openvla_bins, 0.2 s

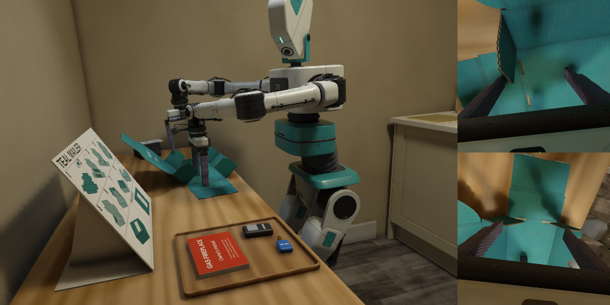R -179 -33 1388, 15 95 26, 93 -22 29, 128. L -108 99 1215, 6 97 24, -33 -21 92, 127. Base. Camera 393, -6 -97 -24

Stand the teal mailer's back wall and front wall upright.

145 130 135 130 128 126 254 128 128 128 128 128 128 255 128 128 128
